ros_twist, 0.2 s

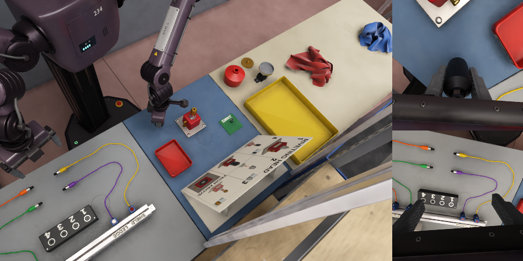R 328 -394 300, 0 0 -100, 0 100 0, 110. L 422 2 69, 0 0 -100, 52 -85 0, 36. Base. Camera 745 -398 1061, -16 41 -90, 79 60 13

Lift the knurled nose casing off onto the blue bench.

right_twist: {linear: {x: 0.000, y: 0.000, z: 0.000}, angular: {x: 0.00, y: 0.00, z: 0.00}}
right_gripper: {position: 0.110}
left_twist: {linear: {x: 0.000, y: -0.002, z: -0.014}, angular: {x: 0.00, y: 0.00, z: 0.00}}
left_gripper: {position: 0.000}
cmd_vel: {linear: {x: 0.000, y: 0.000}, angular: {z: 0.00}}
